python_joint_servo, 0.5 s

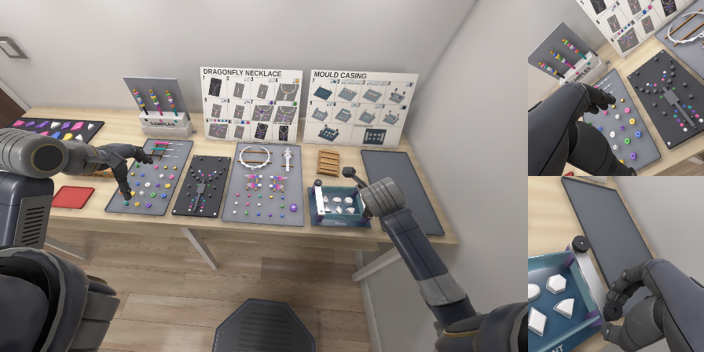R joints 70 34 -88 111 -1 -99 72, 439 -299 84, 0 0 -100, 63 -77 0, 27, tips 13 25 124, 24 66 125, 6 68 125, -10 43 56, -22 42 51. L joints 89 53 -62 119 58 -92 9, 403 369 230, 0 0 -100, -100 0 0, 96, tips 15 12 123, 21 -106 124, 4 -106 125, -13 -107 122, -28 -104 102. Torso joints 661. Base. Camera 107 7 664, 60 5 -80, 9 -100 0
right.servo_j([1.217, 0.597, -1.533, 1.932, -0.011, -1.734, 1.259])
right.gripper.move(0.027)
right.move_thumb(0.013, 0.025, 0.124)
right.move_index(0.024, 0.066, 0.125)
right.move_middle(0.006, 0.068, 0.125)
right.move_ring(-0.010, 0.043, 0.056)
right.move_little(-0.022, 0.042, 0.051)
left.servo_j([1.553, 0.930, -1.075, 2.073, 1.005, -1.606, 0.152])
left.gripper.move(0.096)
left.move_thumb(0.015, 0.012, 0.123)
left.move_index(0.021, -0.106, 0.124)
left.move_middle(0.004, -0.106, 0.125)
left.move_ring(-0.013, -0.107, 0.122)
left.move_little(-0.028, -0.104, 0.102)
torso.move(0.661)
base.move(0.000, 0.000, 0.000)

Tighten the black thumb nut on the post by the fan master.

right.servo_j([1.410, 0.678, -1.660, 1.990, 0.153, -1.500, 1.009])
right.gripper.move(0.028)
right.move_thumb(0.014, 0.025, 0.124)
right.move_index(0.024, 0.067, 0.125)
right.move_ring(-0.010, 0.041, 0.062)
right.move_little(-0.021, 0.039, 0.055)
left.servo_j([1.552, 0.932, -1.073, 2.074, 1.007, -1.607, 0.153])
